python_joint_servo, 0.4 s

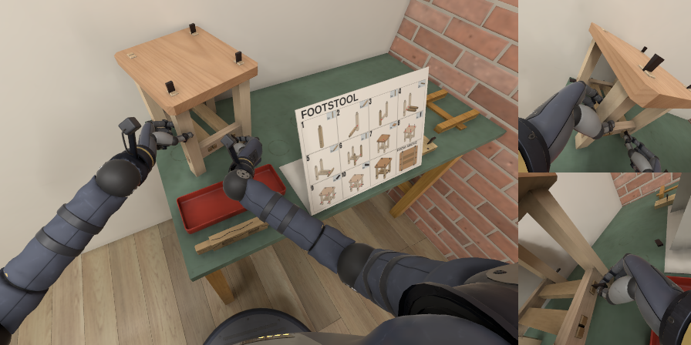R joints 22 6 -42 86 -45 -66 146, 648 -74 81, 85 34 -41, 36 -93 -2, 0, tips 15 38 124, 16 54 125, 7 45 64, -10 43 56, -22 41 51. L joints 31 34 -45 107 7 -42 115, 619 65 182, 43 -80 -42, -88 -47 0, 18, tips 15 -24 124, 15 -69 125, 6 -45 63, -10 -42 56, -22 -42 51. Torso joints 664. Base. Head -14 54. Camera 122 -17 626, 58 -14 -80, -24 -97 0
right.servo_j([0.377, 0.107, -0.740, 1.509, -0.779, -1.144, 2.545])
right.gripper.move(0.000)
right.move_thumb(0.015, 0.038, 0.124)
right.move_index(0.016, 0.054, 0.125)
right.move_middle(0.007, 0.045, 0.064)
right.move_ring(-0.010, 0.043, 0.056)
right.move_little(-0.022, 0.041, 0.051)
left.servo_j([0.546, 0.590, -0.794, 1.873, 0.130, -0.736, 2.004])
left.gripper.move(0.018)
left.move_thumb(0.015, -0.024, 0.124)
left.move_index(0.015, -0.069, 0.125)
left.move_middle(0.006, -0.045, 0.063)
left.move_ring(-0.010, -0.042, 0.056)
left.move_little(-0.022, -0.042, 0.051)
torso.move(0.664)
base.move(0.000, 0.000, 0.000)
head.move(-0.238, 0.935)

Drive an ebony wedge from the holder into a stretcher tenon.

right.servo_j([0.386, 0.101, -0.738, 1.493, -0.779, -1.139, 2.547])
right.move_thumb(0.019, 0.065, 0.112)
right.move_index(0.022, 0.027, 0.111)
right.move_middle(0.007, 0.045, 0.065)
right.move_ring(-0.010, 0.042, 0.056)
right.move_little(-0.022, 0.041, 0.052)
left.servo_j([0.545, 0.592, -0.793, 1.874, 0.131, -0.735, 2.005])
left.gripper.move(0.002)
left.move_thumb(0.017, -0.051, 0.115)
left.move_index(0.019, -0.041, 0.115)
left.move_middle(0.007, -0.045, 0.063)
left.move_ring(-0.011, -0.043, 0.056)
base.move(0.000, 0.000, 0.001)
